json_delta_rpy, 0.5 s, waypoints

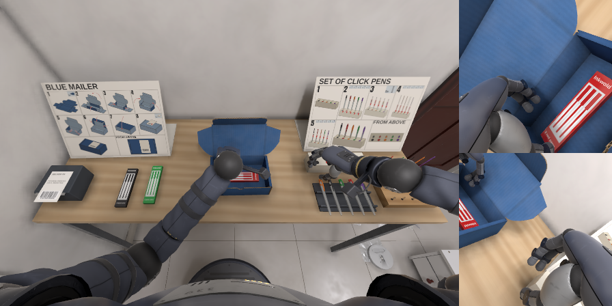R 435 -285 142, 16 8 -98, 88 44 18, 32, tips 15 23 125, 23 70 126, 7 70 125, -10 40 66, -21 39 60. L 481 0 75, 4 17 -99, -98 19 0, 56, tips 15 -13 125, 24 -87 125, 6 -81 125, -10 -42 58, -22 -41 52. Base. Head 0 54. Camera 124 -1 671, 58 0 -81, 0 -100 0

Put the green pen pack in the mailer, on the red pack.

{"right": {"position": {"x": -0.4, "y": 0.2, "z": 0.3}, "thumb": {"thumb_x": 0.1, "thumb_y": 0.1, "thumb_z": 0.0}, "index": {"index_x": -0.1, "index_y": 0.3, "index_z": 0.0}, "middle": {"middle_x": 0.0, "middle_y": 0.2, "middle_z": 0.1}, "ring": {"ring_x": -0.1, "ring_y": 0.0, "ring_z": 0.1}, "little": {"little_x": 0.6, "little_y": 0.1, "little_z": 0.4}}, "left": {"position": {"x": -5.9, "y": 67.7, "z": 45.4}, "rotation": {"roll": -2.2, "pitch": -0.7, "yaw": 19.4}, "grip": 0.71, "thumb": {"thumb_x": 0.1, "thumb_y": 7.6, "thumb_z": -0.1}, "index": {"index_x": -0.6, "index_y": -1.8, "index_z": 0.0}, "middle": {"middle_x": 0.0, "middle_y": -7.1, "middle_z": -0.1}, "ring": {"ring_x": 0.0, "ring_y": 1.0, "ring_z": 6.0}, "little": {"little_x": 0.1, "little_y": 0.5, "little_z": 5.4}}, "base": {"forward": -0.1, "left": 0.0, "turn_left": 0.0}}
